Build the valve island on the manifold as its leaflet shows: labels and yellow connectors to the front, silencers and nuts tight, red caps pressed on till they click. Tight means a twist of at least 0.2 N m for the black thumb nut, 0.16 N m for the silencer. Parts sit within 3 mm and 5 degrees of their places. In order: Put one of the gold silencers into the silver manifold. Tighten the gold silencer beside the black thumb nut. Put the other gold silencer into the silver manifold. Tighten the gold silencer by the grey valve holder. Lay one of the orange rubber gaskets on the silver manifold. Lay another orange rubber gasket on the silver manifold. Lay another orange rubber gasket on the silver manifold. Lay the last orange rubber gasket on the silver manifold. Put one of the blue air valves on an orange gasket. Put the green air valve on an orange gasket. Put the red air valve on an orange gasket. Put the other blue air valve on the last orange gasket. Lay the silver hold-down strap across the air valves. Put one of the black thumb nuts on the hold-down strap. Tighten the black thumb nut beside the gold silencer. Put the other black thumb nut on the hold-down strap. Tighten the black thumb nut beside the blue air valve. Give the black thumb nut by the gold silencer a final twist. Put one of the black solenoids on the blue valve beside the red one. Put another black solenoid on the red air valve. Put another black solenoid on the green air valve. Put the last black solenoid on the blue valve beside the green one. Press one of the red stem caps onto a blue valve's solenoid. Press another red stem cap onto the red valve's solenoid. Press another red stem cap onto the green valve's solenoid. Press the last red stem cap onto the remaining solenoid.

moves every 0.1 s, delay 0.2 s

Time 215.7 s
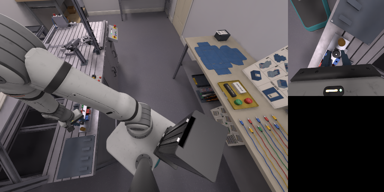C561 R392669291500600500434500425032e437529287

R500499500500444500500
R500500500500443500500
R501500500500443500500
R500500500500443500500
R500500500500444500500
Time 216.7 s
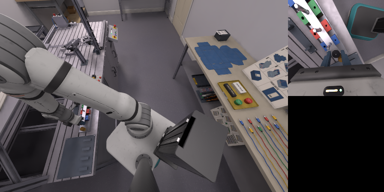C561 R392669291500600500597500477032e437529288

R501500500500488500500
hold
R499500500500500500500
R500500500500500500468
hold
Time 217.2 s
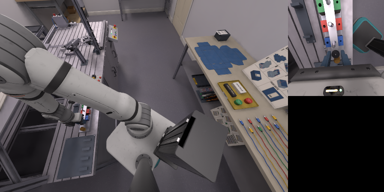C561 R392669291500600500599500510032e437529287

hold
hold
hold
hold
R501499500500522500500
R501499500500543500500
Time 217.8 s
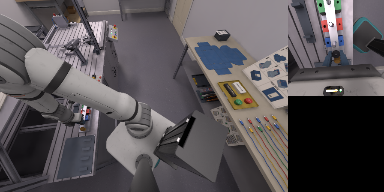C561 R392669291500600500599500510025e437529287

R501499500500553500500
R501499500500553500500
R501499500500553500500
R500499500500553500500
R500499500500553500500
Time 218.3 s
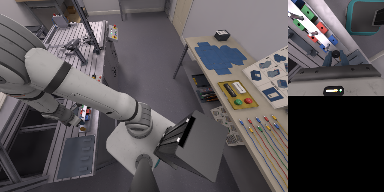C561 R392669291500600500583500445025e437529288

R500499500500553501500
R500499500500554501500
R500499501500554500500
R500499501500553500500
R500499501500553500500
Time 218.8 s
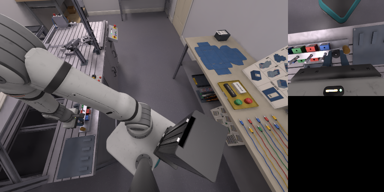C561 R392669291500600500501500400025e437529287

R500499501500554500500
R500499501500554500500
R500499501500554500500
R501499501500554500500
R501499501500555500500
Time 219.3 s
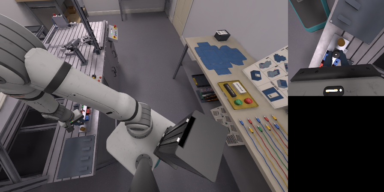C561 R392669291500600500419500442024e437529288

R501499501500555500500
R501500501500555500500
R501500500500554500500
R501500500500549500500
R501500500500543500500
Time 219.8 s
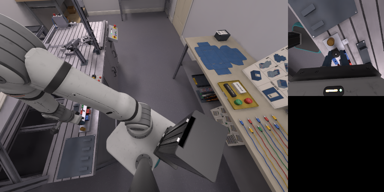C561 R392669291500600500406500534025e437529287

R500500500500533500500
R500500500500523500500
R500500500500515500500
R500500500500510500500
R500500500500506500500
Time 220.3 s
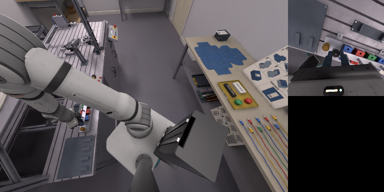C561 R392669291500600500448500585025e437529288

R500500500500504500500
R500500500500503500500
hold
hold
R500500500500503500500
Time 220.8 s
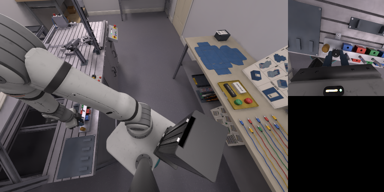C561 R392669291500600500458500591024e437529288

R500500500500505500500
R500500500500506500500
R500500500500505500500
hold
hold
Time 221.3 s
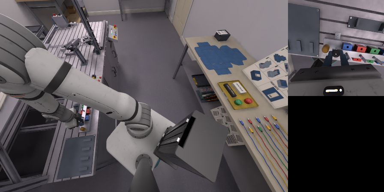C561 R392669291500600500464500593024e437529288

R500500500500501500514
R500500500500500500509
hold
hold
R499499501
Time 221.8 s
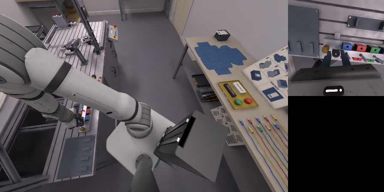C561 R392669291500600500465500594035e437529288

hold
hold
hold
hold
R501500500500479500500
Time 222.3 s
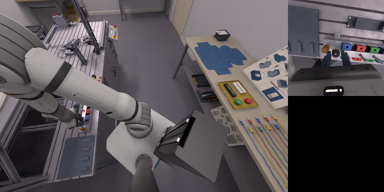C561 R392669291500600500465500594033e437529287

R501500500500458500500
R500500500500449500500
R499500500500448500500
R500500500500448500500
R500500500500448500500
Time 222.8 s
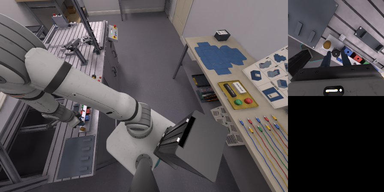C561 R392669291500600500420500560033e437529287

R500500500500448500500
R500500500500450500500
R500500500500462500500
R500500500500476500500
R500500500500488500500
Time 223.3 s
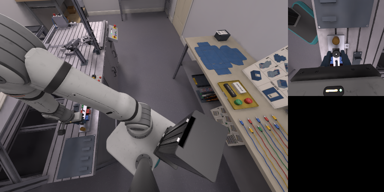C561 R392669291500600500404500473033e437529287

hold
hold
R500500500500501500468
hold
hold
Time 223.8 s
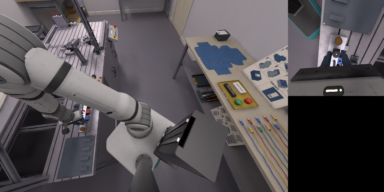C561 R392669291500600500409500458033e437529287

hold
hold
hold
R501500500500516500500
R501500500500531500500
R501500500500538500500
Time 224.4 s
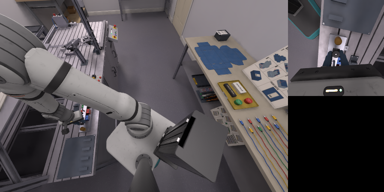C561 R392669291499600500408500460024e437529287

R501500501500541500500
R501500501500541500500
R501499500500541500500
R501499500500541500500
R501500500500540500500
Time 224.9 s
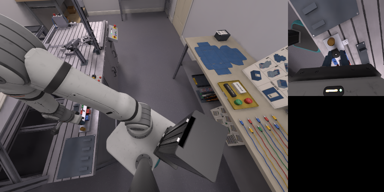C561 R392669291499600501402499520026e437529287

R501500500500531500500
R501500500499523500500
R501500500500515500500
R501500500500510500500
R501500500500507500500
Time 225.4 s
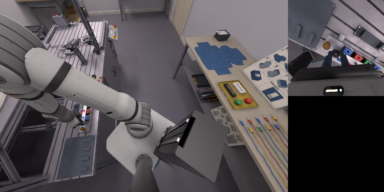C561 R392669291499600500432499574025e437529287

R501500500500505500500
R500500500500503500500
hold
hold
R500500500500501500515
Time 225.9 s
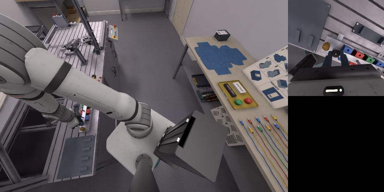C561 R392669291499600500439499579025e437529287

R500500500500501500508
hold
hold
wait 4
R500490500
R500479501500497500500
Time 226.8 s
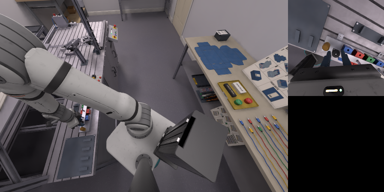C561 R392669291499600501440499580033e437529287

R500468505500485500500
R499464511500471500500
R497471517500458500500
R497481520500451499500
R497490521500447499500
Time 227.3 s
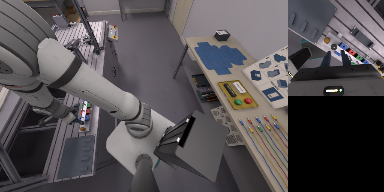C561 R391656294499600500419499559033e446523288

R497495521500446500500
R497498521500446500500
R497499521501446500500
R497501521501446500500
R498502521500446500500
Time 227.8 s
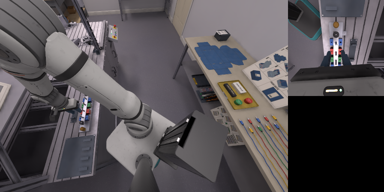C561 R390651305500600500405500467033e449522292

R497503521500447500500
R497504521501446500500
R497505521501446500500
R497505521500446500500
R497505521500446500500
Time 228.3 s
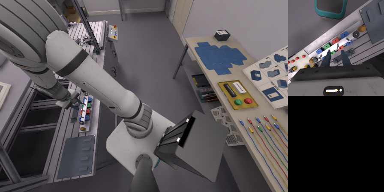C561 R389653316500600500475500403033e447524298

R498506521501446500500
R497506522501447501500
R497506521500447500500
R497506521500446500500
R497506521500446500500
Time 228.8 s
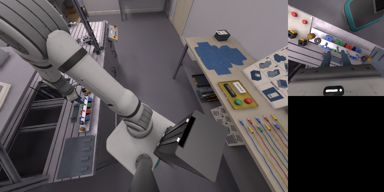C561 R387656328500600500566500425033e443527304

R498507521501446500500
R497508521501446501500
R497509521500446501500
R497510521500448500500
R497513519501453500500
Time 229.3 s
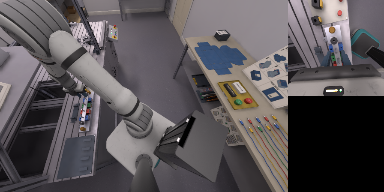C561 R385660339500600500599500514033e440531310

R498516515501461500500
R499515509500477500500
R500511503
R500507500
R500504499500500500467
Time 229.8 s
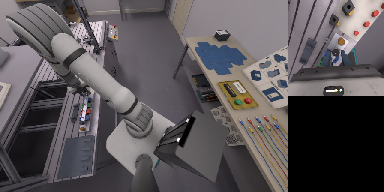C561 R384667347500600500570500571033e436536316

hold
hold
hold
hold
hold
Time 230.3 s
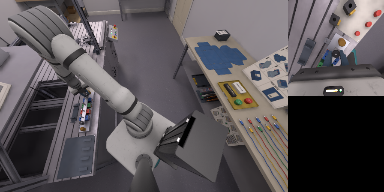C561 R384669346500600500570500571024e434538317

R500500500500523500500
R500500500500547500500
R500500500501557500500
R500500500501557500500
R500500500500557500500
R500500500500557500500
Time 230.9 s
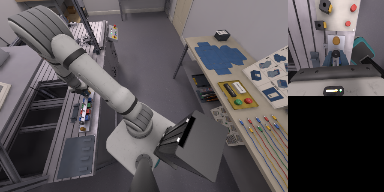C561 R384669346500600500599500516024e434538317

R500500500500557500500
R501499500500558500500
R501499500500558500500
R501499500500558500500
R501499500500558500500
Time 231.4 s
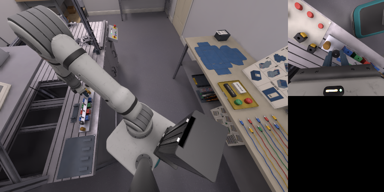C561 R384669346500600500564500423024e434538317

R501499500500558500500
R501499500500558500500
R501499500500558500500
R500499500500558500500
R500499500500557500500
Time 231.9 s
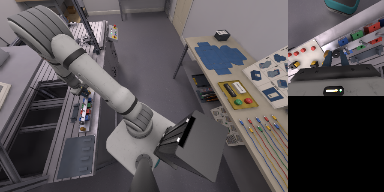C561 R384669346500600501467501406026e434538317

R500500500500551500500
R500500500500544501500
R500500500500533500500
R500500501500523500500
R500500501500515500500
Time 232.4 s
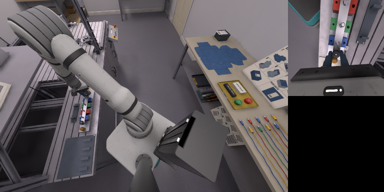C561 R384669346500600500406500467024e434538317

R500500501500510500500
R500500501500508500500
R500500501500506500500
R500500501500504500500
hold
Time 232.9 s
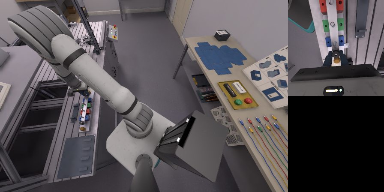C561 R384669346500600500401500486024e434538317

hold
R500500501500502500514
R500500501500501500509
hold
hold
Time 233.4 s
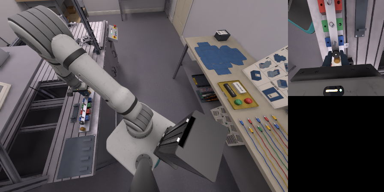C561 R384669347500600500401500488030e434538317

hold
hold
hold
hold
hold
hold
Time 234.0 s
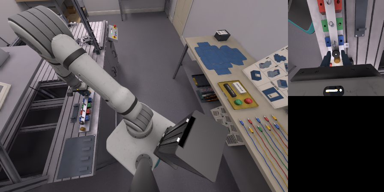C561 R384669347500600500401500489033e434538317

R499491501500497500500
R497484503500490500500
R491485510500474501500
R485493516500459500500
R481503521500450500500
R480509522501447500500
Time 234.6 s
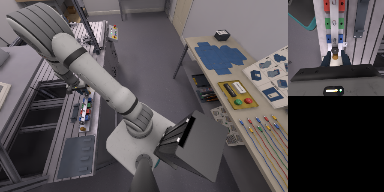C561 R382664349499600500404500471033e436536317

R481512521501446500500
R480513521500446500500
R481514520500447500500
R483515518500452500500
R488513513501466500500
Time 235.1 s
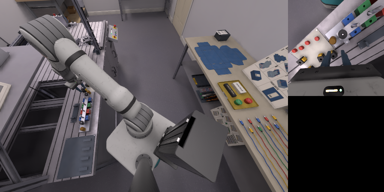C561 R372668360500600500468500405033e429545324

R493510508501481501500
R497506503500492501500
R500503500
R500501500
hold
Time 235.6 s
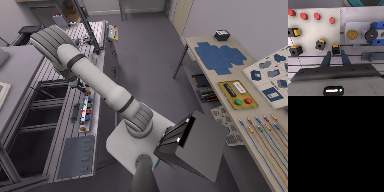C561 R367674366500600500521500402033e424553328

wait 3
R500506500
R500512500500499500500
R500513500
R500509500
R500505500
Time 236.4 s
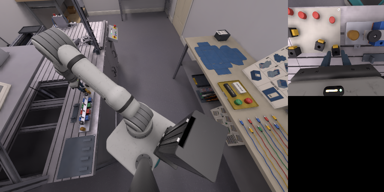C561 R367677366500600500521500402033e423555328

R500503500
hold
hold
R501500500500500500468
hold
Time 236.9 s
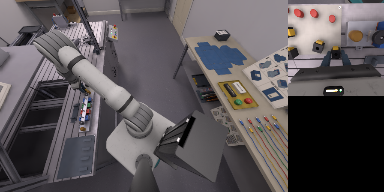C561 R367680366500600500522500402033e422557329

hold
hold
hold
hold
R500490499
R501479497
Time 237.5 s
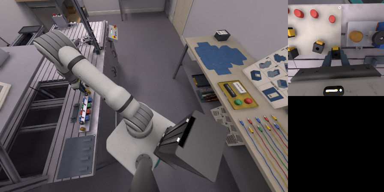C561 R367680366500600500522500402027e422557329

R504465489
R508458480500501500500
R511458468
R515465459500501500500
R517474453500502499500
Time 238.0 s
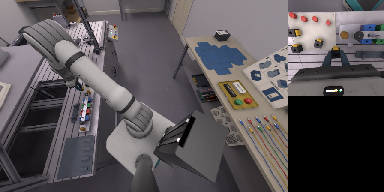C561 R369665360499600501521501402027e427547324

R518480451
R519485449499502500500
R520487448
R520488447500501500500
R519489447500502499500
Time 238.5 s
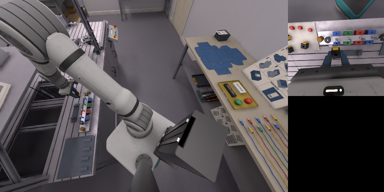C561 R377654337500600501518501402027e438532308

R519492447
R519496450499501500500
R516502458499501500500
R512508467
R506511481499501499500
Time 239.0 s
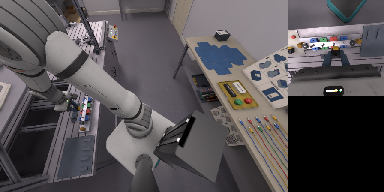C561 R388650307499600501516501401027e448523294

R503510491
R501507498
R500504500
R500501500
R500500500
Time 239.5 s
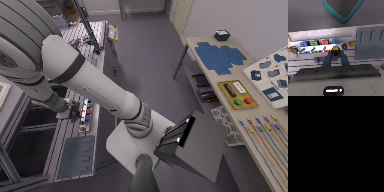C561 R390654300500600500515500401027e447523291

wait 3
R500502500
R500504500
R500505500
R500505500
R500508500
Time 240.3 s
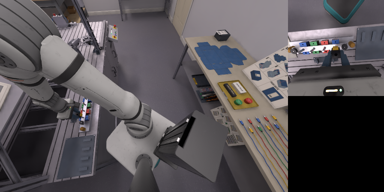C561 R390655300500600500515500401027e446523291

R500510500
R500512500
R500513500
R500513500
R500511500
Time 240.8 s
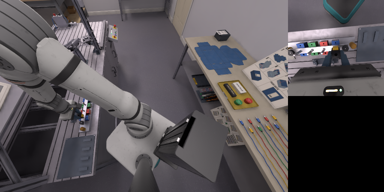C561 R390660300500600500515500401027e443525292

R501509500
R501506500
hold
hold
R500500500500500500514
